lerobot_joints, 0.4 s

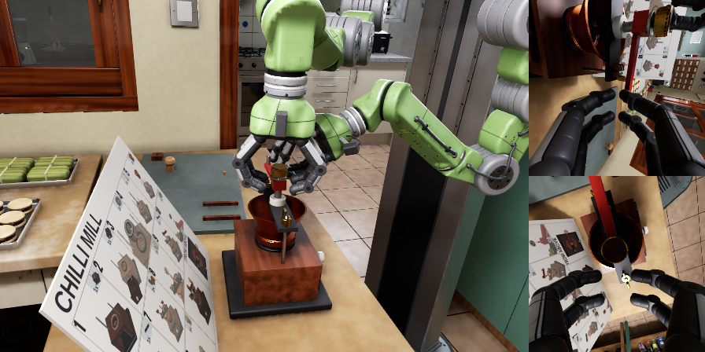R joints -33 63 20 23 130 134 24, 604 148 224, 0 0 -100, -76 65 0, 35, tips 18 -26 131, 18 26 131, -18 26 130, -18 -25 131. L joints -25 -25 28 124 153 79 -18, 500 20 197, 81 -31 -50, 47 -17 87, 4, tips 18 10 147, 18 -10 147, -18 -10 147, -18 10 147. Torso joints 741. Base. Camera 935 569 490, -53 -74 -42, -82 57 5
{"right_j1.pos": -33.5, "right_j2.pos": 62.8, "right_j3.pos": 20.3, "right_j4.pos": 23.2, "right_j5.pos": 129.9, "right_j6.pos": 134.4, "right_j7.pos": 23.7, "right_grip.pos": 28, "right_thumb_x.pos": 18.5, "right_thumb_y.pos": -25.8, "right_thumb_z.pos": 130.7, "right_index_x.pos": 18.4, "right_index_y.pos": 25.5, "right_index_z.pos": 130.6, "right_middle_x.pos": -18.4, "right_middle_y.pos": 25.5, "right_middle_z.pos": 130.4, "right_ring_x.pos": -18.4, "right_ring_y.pos": -25.3, "right_ring_z.pos": 131.1, "left_j1.pos": -25.5, "left_j2.pos": -25.3, "left_j3.pos": 27.7, "left_j4.pos": 124.5, "left_j5.pos": 153.0, "left_j6.pos": 79.0, "left_j7.pos": -18.2, "left_grip.pos": 3, "left_thumb_x.pos": 18.4, "left_thumb_y.pos": 10.3, "left_thumb_z.pos": 146.9, "left_index_x.pos": 18.4, "left_index_y.pos": -9.8, "left_index_z.pos": 146.6, "left_middle_x.pos": -18.4, "left_middle_y.pos": -9.8, "left_middle_z.pos": 146.6, "left_ring_x.pos": -18.4, "left_ring_y.pos": 10.2, "left_ring_z.pos": 146.9, "t1.pos": 741.3, "forward.pos": 0.0, "left.pos": 0.0, "turn_left.pos": 0.0}

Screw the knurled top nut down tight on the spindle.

{"right_j1.pos": -34.4, "right_j2.pos": 60.7, "right_j3.pos": 23.2, "right_j4.pos": 23.4, "right_j5.pos": 128.3, "right_j6.pos": 136.5, "right_j7.pos": 23.1, "right_grip.pos": 18, "right_thumb_x.pos": 18.5, "right_thumb_y.pos": -20.9, "right_thumb_z.pos": 130.7, "right_index_x.pos": 18.4, "right_index_y.pos": 17.7, "right_index_z.pos": 130.6, "right_middle_x.pos": -18.4, "right_middle_y.pos": 18.1, "right_middle_z.pos": 130.4, "right_ring_x.pos": -18.4, "right_ring_y.pos": -17.2, "right_ring_z.pos": 130.5, "left_j1.pos": -25.5, "left_j2.pos": -25.3, "left_j3.pos": 27.6, "left_j4.pos": 124.5, "left_j5.pos": 153.0, "left_j6.pos": 79.0, "left_j7.pos": -18.2, "left_grip.pos": 3, "left_thumb_x.pos": 18.4, "left_thumb_y.pos": 10.1, "left_thumb_z.pos": 146.4, "left_index_x.pos": 18.4, "left_index_y.pos": -9.6, "left_index_z.pos": 147.0, "left_middle_x.pos": -18.4, "left_middle_y.pos": -9.6, "left_middle_z.pos": 147.0, "left_ring_x.pos": -18.4, "left_ring_y.pos": 10.4, "left_ring_z.pos": 147.0, "t1.pos": 741.3, "forward.pos": 0.1, "left.pos": 0.0, "turn_left.pos": 0.0}
